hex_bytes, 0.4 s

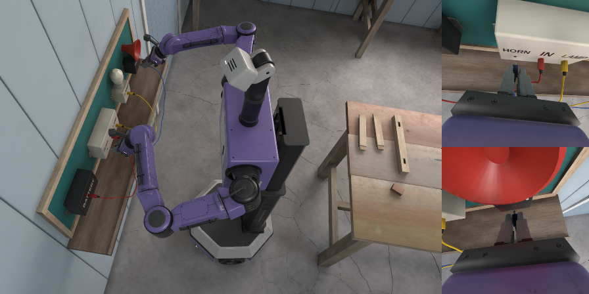R -270 1264 1170, -65 75 9, 14 0 99, 12. L -332 1261 695, -62 77 15, 23 0 97, 13. Base. Camera 1417, 7 87 50, 100 -8 0

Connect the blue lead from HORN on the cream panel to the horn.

7FE80080A800800800FFF8078008067FF7F4808FFF800800800
